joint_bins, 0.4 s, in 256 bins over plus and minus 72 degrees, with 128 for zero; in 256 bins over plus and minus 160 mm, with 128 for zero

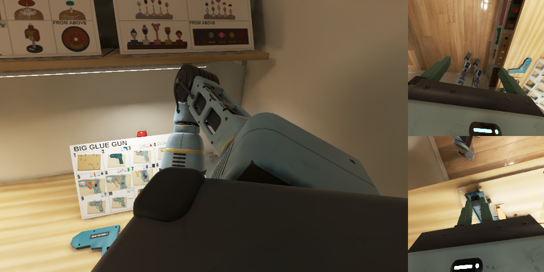R joints -54 132 8 139 43 -34 -22, 210 -303 60, -5 8 -100, 84 54 0, 18. L joints 110 44 -68 97 -81 115 -100, 456 252 428, 0 -1 -100, 41 -91 1, 110. Torso joints 496. Base. Head -70 34. Camera 72 -84 660, 28 -78 -55, -94 -34 0

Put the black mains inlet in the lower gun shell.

125 127 130 128 125 126 129 31 128 128 128 128 128 128 128 255 128 128 128 128 128 128
